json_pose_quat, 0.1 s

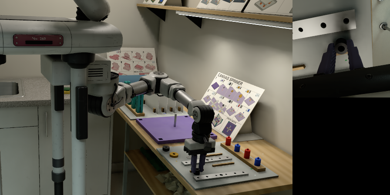R 568 -209 31, 0 0 -100, -100 9 0, 22. Base. Camera -192 -1187 644, 45 85 -27, 89 -45 6
{"arm": {"position": [0.568, -0.209, 0.031], "rotation": [0.002, -0.674, 0.738, 0.000], "gripper": 0.022}, "base": [0.000, 0.000, 0.000]}

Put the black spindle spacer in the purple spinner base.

{"arm": {"position": [0.568, -0.208, 0.036], "gripper": 0.000}}
